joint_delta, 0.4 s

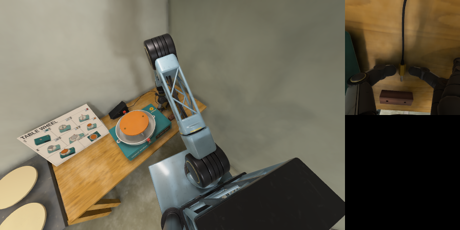R joints -4 53 -10 99 9 34 56, 713 -51 731, -10 -5 -99, 41 -91 0, 28, tips 0 -27 158, 30 124 157, 0 24 160, -30 125 157. Torso joints 485. Camera 7 174 1626, 54 -23 -81, -40 -92 0

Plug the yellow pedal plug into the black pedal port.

R501507501498501494500499t500500500i500500500m500499500r500500500
